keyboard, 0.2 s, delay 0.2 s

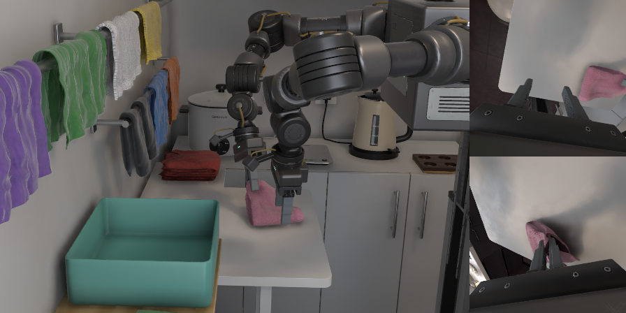R 57 569 1559, 14 90 -41, -30 43 85, 7. L 114 533 1313, -2 98 21, -12 -21 97, 60. Base. Camera 645, 0 30 95, 100 -1 0

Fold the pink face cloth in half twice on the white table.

R> d6 r10 s16 i1 j1 x1
